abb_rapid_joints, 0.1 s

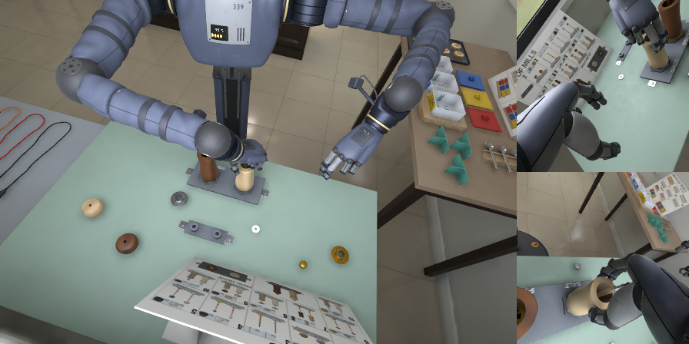R joints 78 16 -90 85 111 -67 -63, 438 62 124, 0 -1 -100, -58 82 -1, 44, tips 15 17 124, 25 76 125, 7 76 125, -10 40 58, -21 40 52. L joints 102 79 -108 114 102 -49 -21, 472 298 193, 0 0 -100, -64 77 0, 66, tips 15 -6 124, 24 -87 125, 7 -87 126, -10 -40 66, -21 -39 60. Torso joints 770. Base. Camera 847 41 711, -55 8 -83, 1 100 9
T_ROB_R: MoveAbsJ [78.3,15.8,-89.7,85.3,111.3,-67.3,-62.8], vmax, fine, tool0;
T_ROB_R: g_MoveTo 44.2;
T_ROB_R: Set_thumb [14.7,17.0,124.3];
T_ROB_R: Set_index [24.6,76.3,125.3];
T_ROB_R: Set_middle [6.7,76.3,125.2];
T_ROB_R: Set_ring [-9.6,40.3,57.9];
T_ROB_R: Set_little [-21.3,40.3,52.5];
T_ROB_L: MoveAbsJ [102.3,79.0,-107.8,113.7,102.4,-48.6,-21.4], vmax, fine, tool0;
T_ROB_L: g_MoveTo 65.6;
T_ROB_L: Set_thumb [15.2,-6.2,124.4];
T_ROB_L: Set_index [23.6,-86.6,125.2];
T_ROB_L: Set_middle [6.6,-86.9,125.7];
T_ROB_L: Set_ring [-9.8,-40.1,65.7];
T_ROB_L: Set_little [-21.1,-39.0,59.7];
Set_torso [769.7];
Set_base [0.0,0.0,0.0];

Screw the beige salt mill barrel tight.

T_ROB_R: MoveAbsJ [81.1,21.7,-94.5,96.6,100.9,-51.2,-34.9], vmax, fine, tool0;
T_ROB_R: g_MoveTo 29.6;
T_ROB_R: Set_thumb [17.5,37.0,120.3];
T_ROB_R: Set_index [23.0,64.9,123.3];
T_ROB_R: Set_middle [6.4,66.0,122.9];
T_ROB_R: Set_ring [-9.6,40.8,57.1];
T_ROB_R: Set_little [-21.1,40.7,51.6];
T_ROB_L: MoveAbsJ [102.3,79.0,-107.8,113.7,102.5,-48.7,-21.5], vmax, fine, tool0;
T_ROB_L: Set_thumb [15.7,-6.1,124.4];
T_ROB_L: Set_index [24.1,-87.2,125.2];
T_ROB_L: Set_middle [6.6,-86.8,125.8];
T_ROB_L: Set_ring [-9.9,-40.2,65.6];
T_ROB_L: Set_little [-21.3,-39.4,59.4];
Set_base [0.1,0.0,0.0];
